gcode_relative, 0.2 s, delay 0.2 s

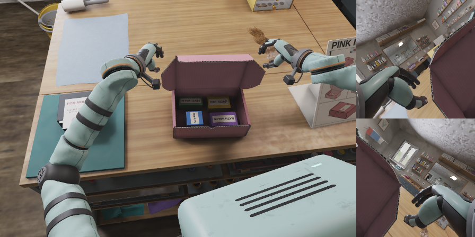R 635 -239 1062, 43 30 -85, 86 15 48, 30, tips 13 18 104, 17 61 105, 3 61 105. L 660 91 1061, 37 -36 -86, -84 28 -47, 30, tips 13 -18 104, 18 -60 106, 4 -60 105. Base. Camera 105 112 1606, 53 -8 -84, -13 -99 1

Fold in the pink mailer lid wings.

T1 G91 G1 X0.0 Y0.0 Z0.0 A0.0 B0.0 C0.0 S30.8
T2 G91 G1 X-0.4 Y-0.1 Z0.3
